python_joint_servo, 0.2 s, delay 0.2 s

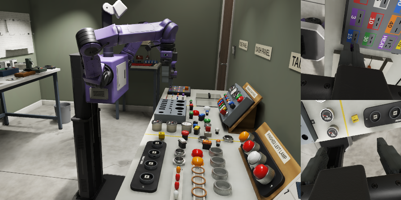R joints 168 51 32 103 -9 -117 70, 430 -310 304, 0 0 -100, 0 -100 0, 94. L joints 157 17 -34 112 13 -47 64, 387 490 73, 0 -1 -100, 100 0 0, 4. Torso joints 711. Base. Camera 535 -1384 520, -16 94 -29, 99 17 1
right.servo_j([2.940, 0.884, 0.566, 1.801, -0.164, -2.040, 1.218])
right.gripper.move(0.094)
left.servo_j([2.743, 0.291, -0.600, 1.951, 0.228, -0.823, 1.118])
left.gripper.move(0.004)
torso.move(0.711)
base.move(0.000, 0.000, 0.000)

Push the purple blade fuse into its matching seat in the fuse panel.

right.servo_j([2.941, 0.885, 0.565, 1.801, -0.164, -2.042, 1.218])
left.servo_j([2.671, 0.401, -0.635, 1.794, 0.213, -0.863, 1.073])
left.gripper.move(0.000)
